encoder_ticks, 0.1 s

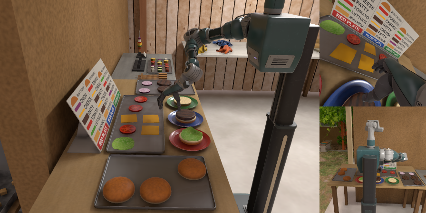R joints 69 41 -107 120 22 -83 108, 453 -83 73, 1 -1 -100, 98 -22 1, 81, tips 15 -3 125, 21 93 126, 4 93 126, -13 93 122, -28 97 106. Torso joints 833. Base. Camera 517 1080 639, -1 -90 -43, -100 0 2
2833,2512,830,3419,2298,1109,3273,81,15,-3,125,21,93,126,4,93,126,-13,93,122,-28,97,106,833,0,0,2048

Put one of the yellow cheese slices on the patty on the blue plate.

2874,2522,821,3339,2322,1261,3151,63,15,6,125,21,81,126,4,81,125,-13,81,122,-28,88,109,833,0,0,2048
